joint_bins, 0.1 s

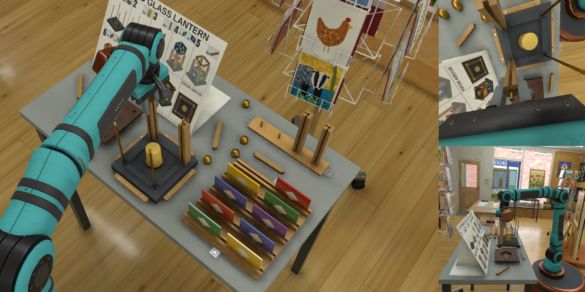R joints -21 0 97 0 83 -68, 622 216 160, 1 0 -100, -100 2 -1, 21. Camera 78 -397 1172, 46 32 -83, 62 -78 4

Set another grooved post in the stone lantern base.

128 128 128 128 128 128 74
